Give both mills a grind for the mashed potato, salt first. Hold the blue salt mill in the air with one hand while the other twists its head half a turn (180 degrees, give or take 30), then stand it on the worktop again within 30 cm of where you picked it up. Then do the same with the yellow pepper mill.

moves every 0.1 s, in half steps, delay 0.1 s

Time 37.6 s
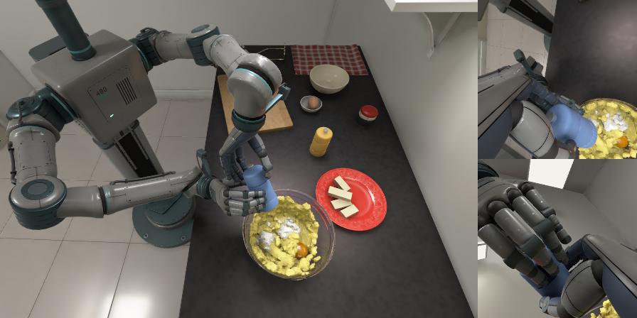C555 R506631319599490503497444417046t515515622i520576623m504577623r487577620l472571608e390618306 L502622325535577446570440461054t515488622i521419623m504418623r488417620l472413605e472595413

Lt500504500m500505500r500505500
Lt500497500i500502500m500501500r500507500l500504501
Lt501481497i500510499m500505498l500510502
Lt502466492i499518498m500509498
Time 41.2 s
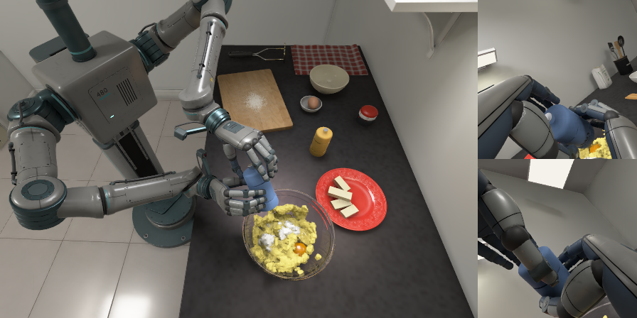C555 R507631319599490503497444417046t515515622i522576623m504577623r487577620l472571608e389619306 L502623325536577447431560541069t515495622i521411623m504411623r488410620l472411604e476579445

hold
hold
hold
hold
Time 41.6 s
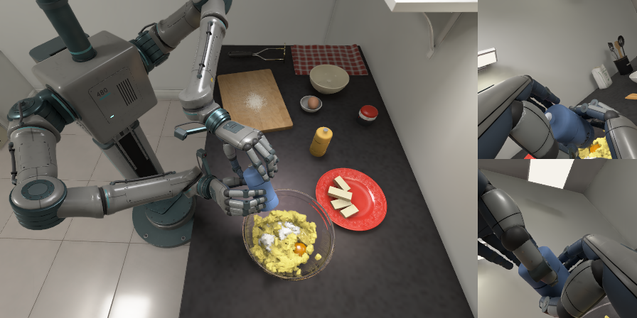C555 R507631319599490503497444417046t515515622i522576623m504577623r487577620l472571608e389619306 L502623325536577447431560541068t515494622i521411623m504411623r488410620l472410604e476579445

hold
Rt504543482
hold
hold
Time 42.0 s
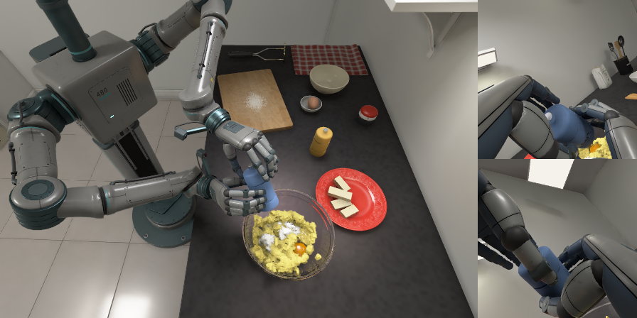C555 R507631319599490503497444417046t515515622i522576623m504577623r487577620l472571608e389619306 L502623325536577447431560541068t515494622i521411623m504411623r488410620l472410604e476579445

hold
L495488509
L489474518
L480458529
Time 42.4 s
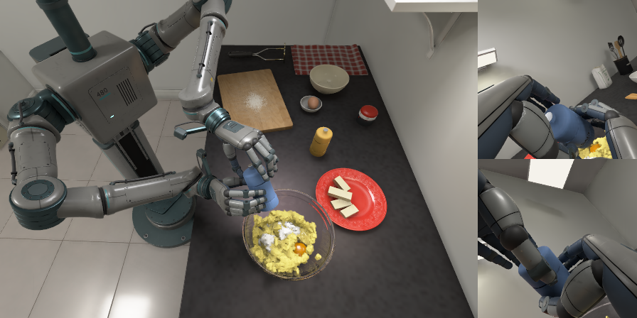C555 R507631319599490503497444417046t516515622i522576623m504577623r487577620l472571608e389619306 L502622325536577447431560541068t515494622i521411623m504411623r488410620l472410604e475579446

R497498499 L473448537e492484544
R488500488501502502500 L476448538e492486544
R477502473503502503500 L481458531499496503500
R460506452511504504500 L489476514490480516500
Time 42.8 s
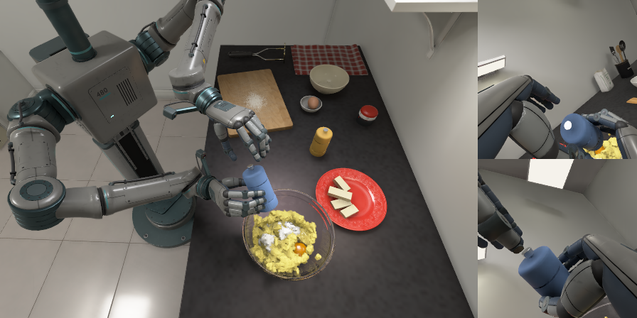C555 R506631318600490502497444417046t516515622i522576623m504577623r487577620l472571608e388618305 L497612332536577447431560541068t515494622i521411623m504411623r488410620l472410604e473575454

R447510434519508507500 L496492502481460531500
R438514423525510511500 L498500496477448537500
R438518423528512513500 L498500496476444538500
R442522432531512514500 L500498500474442539500
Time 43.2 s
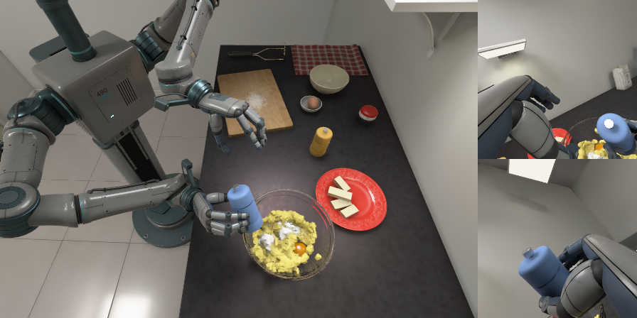C555 R495633305600496496495455411046t516515622i522576623m504577623r487577620l472571608e376616301 L496609334535577447414549514068t515494622i521411623m504411623r488410620l472410604e470572449

R452526443531512514500 L501500502477450535500
R459534449531514514500 L500500500488470521500
R464540455531514514500e465506496 L500500500497490508500
R467550462531512514500e472510497
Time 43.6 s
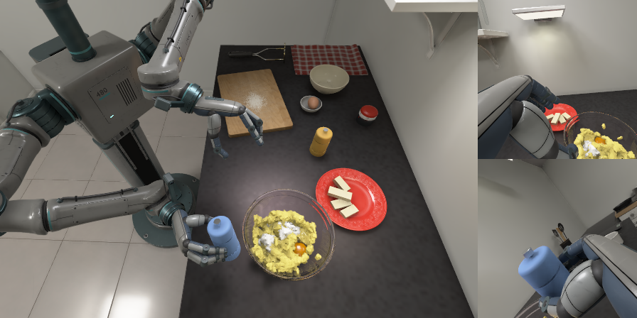C555 R484640291599509487490476403046t516515622i522576623m504577623r487577620l472571608e364615298 L495609334536577446407527476068t515494622i521411623m504411623r488410620l472410604e466569440

R471560465530512513500e479510499
R478570473526510512500e496514500
R486572480518508509500
R492566488511506506500
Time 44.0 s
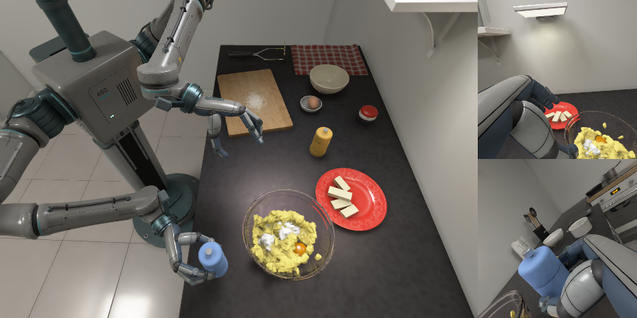C555 R478653283596522482483496402046t516515622i522576623m504577623r487577620l472571608e359618297 L495609334535577447407526476068t515494622i521411623m504411623r488410620l472410604e466570440

R496552495
R497538499
R498526501t503534490i498481497m500487497r501494499
R498514501t501512498i499493499m500496499r500498500
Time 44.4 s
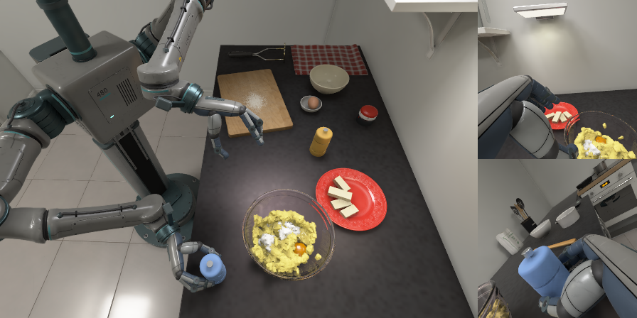C555 R477665281595526481480500402046t516515622i522576623m504577623r487577620l472571608e361621297 L495609334535577447407526476068t515494622i521411623m504411623r488410620l472410604e466570440

R500504500t500499500i500501500m500501500r500501500l500501500
R500504500t499497500i501503500m500504500r500504500l500504500
Rt499496499i501505500m500505500r500506500
Rt499486498i500514499m500517500r500516500l500519496
